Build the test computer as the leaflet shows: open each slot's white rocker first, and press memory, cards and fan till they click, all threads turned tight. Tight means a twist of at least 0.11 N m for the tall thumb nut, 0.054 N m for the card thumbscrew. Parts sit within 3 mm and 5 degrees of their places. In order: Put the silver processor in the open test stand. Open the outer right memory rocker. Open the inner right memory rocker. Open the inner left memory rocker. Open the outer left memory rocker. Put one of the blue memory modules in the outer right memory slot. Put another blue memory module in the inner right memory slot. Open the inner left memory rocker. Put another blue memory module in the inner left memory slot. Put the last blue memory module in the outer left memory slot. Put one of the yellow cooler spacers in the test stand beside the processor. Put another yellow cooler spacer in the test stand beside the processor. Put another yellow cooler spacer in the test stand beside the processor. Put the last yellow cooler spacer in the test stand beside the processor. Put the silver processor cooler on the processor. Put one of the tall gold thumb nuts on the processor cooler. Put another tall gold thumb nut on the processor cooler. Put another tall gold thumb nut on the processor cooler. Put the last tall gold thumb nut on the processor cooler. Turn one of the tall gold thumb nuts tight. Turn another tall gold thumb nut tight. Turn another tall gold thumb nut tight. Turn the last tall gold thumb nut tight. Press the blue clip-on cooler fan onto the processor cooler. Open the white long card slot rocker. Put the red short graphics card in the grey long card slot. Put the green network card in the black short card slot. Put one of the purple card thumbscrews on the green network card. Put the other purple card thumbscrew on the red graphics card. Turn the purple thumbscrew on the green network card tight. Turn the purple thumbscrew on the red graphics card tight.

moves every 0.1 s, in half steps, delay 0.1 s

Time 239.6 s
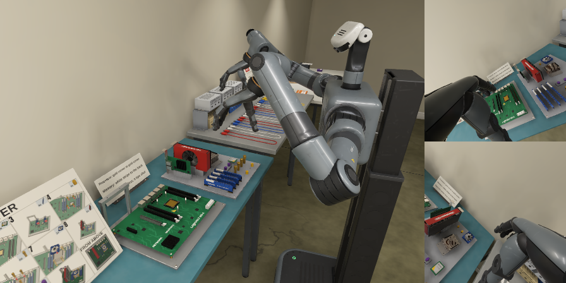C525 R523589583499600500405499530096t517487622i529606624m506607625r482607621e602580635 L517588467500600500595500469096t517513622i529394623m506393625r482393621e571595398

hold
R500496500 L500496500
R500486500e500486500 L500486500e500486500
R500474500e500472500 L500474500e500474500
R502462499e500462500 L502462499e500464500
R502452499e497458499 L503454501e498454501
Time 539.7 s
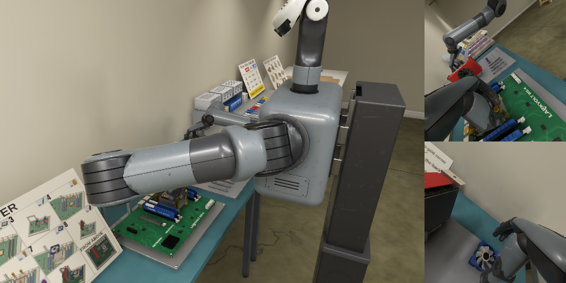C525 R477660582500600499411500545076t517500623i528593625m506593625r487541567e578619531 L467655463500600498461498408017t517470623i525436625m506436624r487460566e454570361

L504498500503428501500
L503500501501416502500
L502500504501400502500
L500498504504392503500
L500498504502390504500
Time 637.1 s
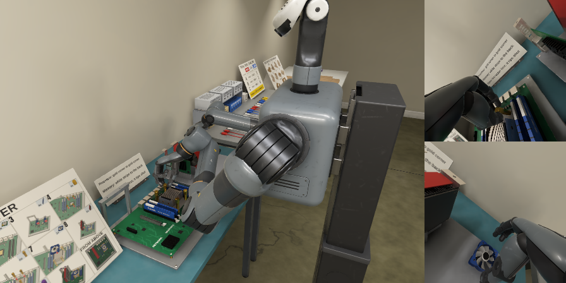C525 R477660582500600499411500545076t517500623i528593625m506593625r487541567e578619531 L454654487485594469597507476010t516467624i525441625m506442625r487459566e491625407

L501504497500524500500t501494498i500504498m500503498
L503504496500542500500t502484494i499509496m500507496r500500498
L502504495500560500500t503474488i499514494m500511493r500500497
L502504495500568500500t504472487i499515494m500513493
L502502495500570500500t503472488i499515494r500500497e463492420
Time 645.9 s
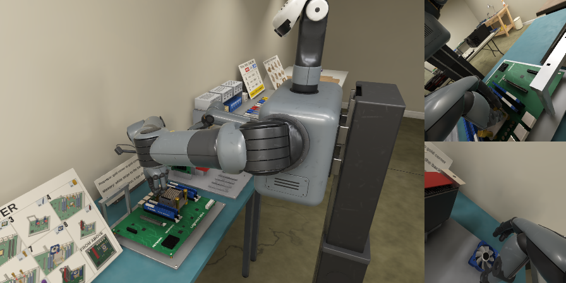C525 R477660582500600499411500545076t517500623i528593625m506593625r487541567e578619531 L447654474500600499435501576005t517465623i524444625m506443624r487458556e462581416

hold
hold
L500500500500498500500t500489497i500506498m500505498r500499500
L499500498500496500500t500496499i500502499m500502499r500499500
L499498498500494500500t500501500i500499500m500499500r500501500
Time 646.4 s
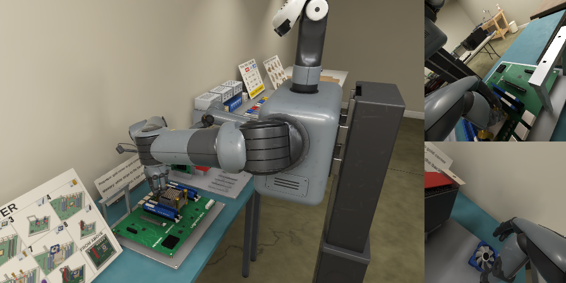C525 R477660582500600499411500545076t517500623i528593625m506593625r487541567e578619531 L447654474500600499436501577005t517465623i524444625m506443624r486457556e463581417

L499496498500490500500t500501500r500501500
L499494498500482500500t500502500i500498500m500498500
L500494500501470502500t500502500i500498500m500498500
L500498500501438502500t500504500i501494500m500495500r500500502e483500470
L501500497500404500500t500503500i501494500r500501505
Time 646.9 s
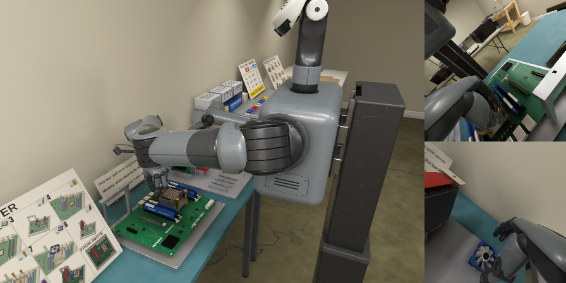C525 R477660582500600499411500545076t517500623i528593625m506593625r487541567e578619531 L447653474499600499421500562012t517468624i525441625m506439625r487458556e461581415

L500500496500388500500t500501500r500502506
L500500496502386499500r500502506e468504393
L501500497502386499500r500500505
L504500498502386499500r500500504
L504500498503386501500e492492384
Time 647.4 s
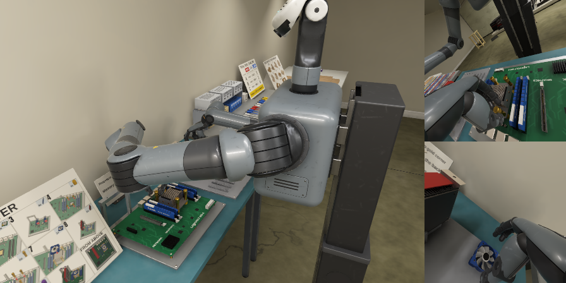C525 R477660582500600499411500545076t517500623i528593625m506593625r487541567e578619531 L447654473499600498407498463018t517470624i525436625m506436625r487460565e454582393

L502500499503388501500
L502500499504402498500
L502500499504416500500
L503500501503422501500
L505500502503426501500e513522463
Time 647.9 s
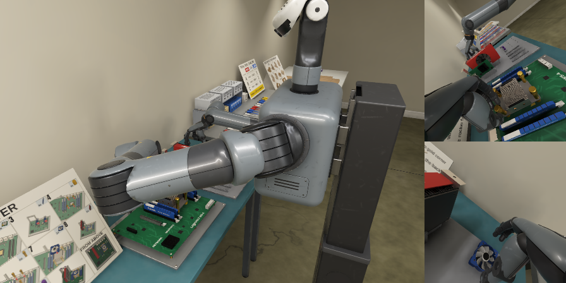C525 R477660582500600499411500545076t517500623i528593625m506593625r487541567e578619531 L447654473499600498474498403018t517470624i525435625m506436625r487460566e453578369

L505500502503426501500
L503500501503422501500
L503500501501408502500
L502502504501394502500
L501500506501386502500e525580548
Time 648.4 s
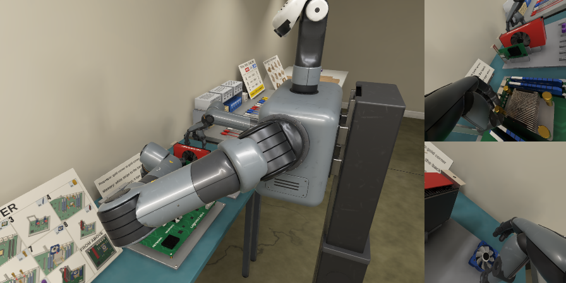C525 R477660582500600499411500545076t517500623i528593625m506593625r487541567e578619531 L448654473501600498550498414018t517470624i525435625m506436625r487460566e458590362

L500500504499384503500
L499500503499386503500
L499500503499388503500e529552600
L501498502497400504500
L501498502497418504500
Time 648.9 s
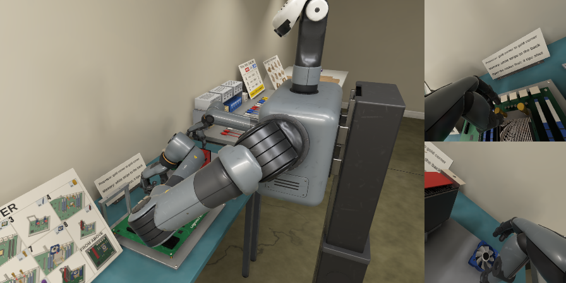C525 R477660582500600499411500545076t517500623i528593625m506593625r487541567e578619531 L447653474501600500600499501018t517470624i525435625m506436625r487460566e466609381

L502500499498452501500
L502500499498484501500
hold
hold
hold
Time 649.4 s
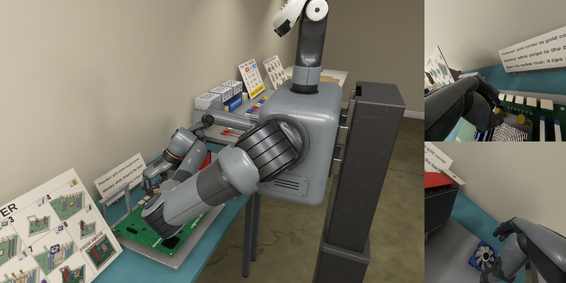C525 R477660582500600499411500545076t517500623i528593625m506593625r487541567e578619531 L447653474500600499595501530018t517470624i525435625m506436625r487460566e470613392

Le520522504
Le546544509
Le559552511
L499500498e562548514
Le564544518
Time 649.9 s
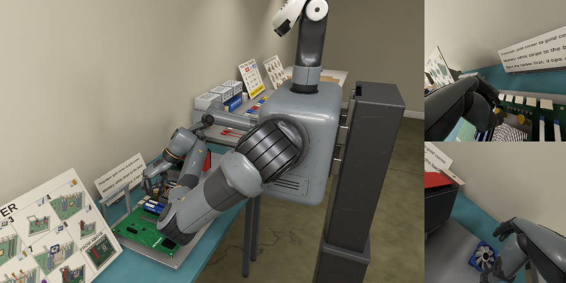C525 R477660582500600499411500545076t517500623i528593625m506593625r487541567e578619531 L448653474500600499595500530018t517470624i525435625m506436625r487460566e478621393

L499502498e566538521
Le550526516
hold
hold
hold
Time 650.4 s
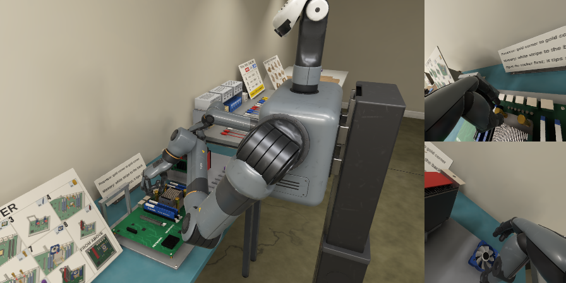C525 R477660582500600499411500545076t517500623i528593625m506593625r487541567e578619531 L448653474500600499595500530018t517470624i525435625m506436625r487460566e492629397

L501502502t500495500i499507500m500505500
L504502503t500497500
L503502501t500501500i499507500m500506500
L502504499500504500500t500502500i499507500m500506500
L499504498500506500500i500502499m500506500
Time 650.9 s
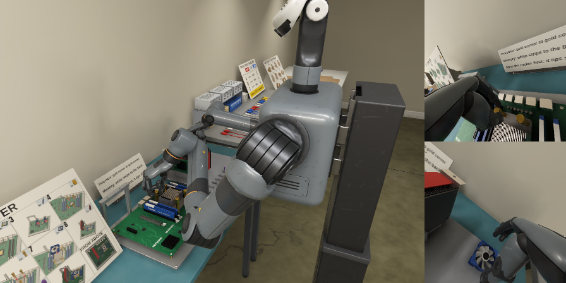C525 R477660582500600499411500545076t517500623i528593625m506593625r487541567e578619531 L448654475500600499595501530011t517469624i524442626m506441625r487460566e492629397

L502502499500510500500m500506500
L503500501500518500500t501494499i499506498m500502499
L503498501500530500500t501488497i499509498m500504497r500500498
L502500499500562500500t502483495i499512496m500506495r500500497
L502500499500592500500t501486496
